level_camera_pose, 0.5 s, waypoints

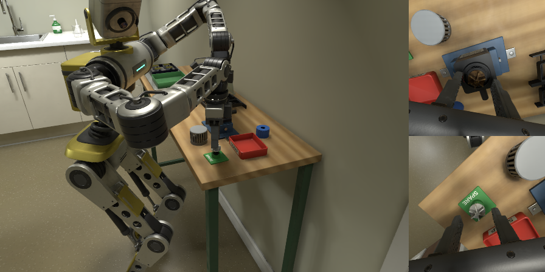R 25 414 744, 0 100 0, 11 0 99, 49. L 47 378 941, 0 100 0, 18 0 98, 49. Base. Camera 483, -1 48 88, 100 2 0
R506604436500600500511500599049 L512595485500600500518500598049 B500500500

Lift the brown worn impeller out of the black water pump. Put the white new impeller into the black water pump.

R506609436500600500513500599036 L512596485500600500518500598036
